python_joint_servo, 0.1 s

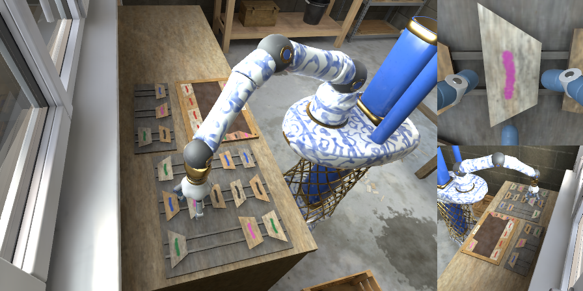R joints -3 64 30 71 -35 54 -110, 604 198 27, 0 0 -100, -86 51 0, 68, tips 0 -41 147, 36 20 147, -37 21 146. Torso joints 577. Base. Camera 702 587 781, -23 -61 -76, -96 25 10
arm.servo_j([-0.059, 1.122, 0.529, 1.235, -0.603, 0.938, -1.915])
arm.gripper.move(0.068)
arm.move_thumb(0.000, -0.041, 0.147)
arm.move_index(0.036, 0.020, 0.147)
arm.move_middle(-0.037, 0.021, 0.146)
torso.move(0.577)
base.move(0.000, 0.000, 0.000)

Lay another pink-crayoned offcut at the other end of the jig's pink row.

arm.servo_j([-0.063, 1.137, 0.523, 1.233, -0.608, 0.926, -1.912])
arm.move_thumb(0.000, -0.042, 0.147)
arm.move_middle(-0.038, 0.022, 0.147)
